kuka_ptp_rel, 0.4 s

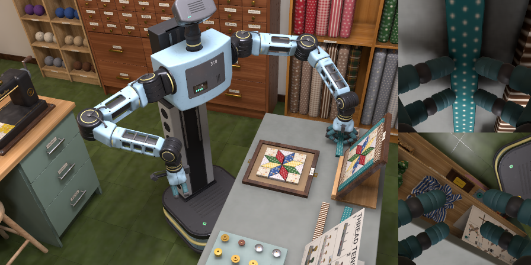R joints 102 89 -116 128 -99 79 61, 351 -343 86, 0 0 -100, -93 37 0, 30, tips 19 -23 109, 19 23 109, -19 23 109, -19 -23 109. L joints 82 55 -106 71 -87 67 51, 526 391 3, 0 0 -100, 83 56 0, 16, tips 19 16 110, 19 -16 110, -19 -17 110, -19 16 110. Torso joints 647. Base. Camera 1289 -823 1250, -64 41 -64, 60 79 -10

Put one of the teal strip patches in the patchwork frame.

R: PTP_REL {A1 0.01, A2 0.13, A3 0.00, A4 0.08, A5 -0.04, A6 0.01, A7 -0.05}
L: PTP_REL {A1 2.41, A2 1.61, A3 0.44, A4 3.19, A5 -0.48, A6 2.57, A7 -0.01}
L: GRIP(1.2)
L: SET_thumb({thumb_x 0.0, thumb_y -2.0, thumb_z -1.0})
L: SET_index({index_x 0.0, index_y 3.7, index_z -2.5})
L: SET_middle({middle_x 0.0, middle_y 4.0, middle_z -2.0})
L: SET_ring({ring_x 0.0, ring_y -3.2, ring_z -3.3})
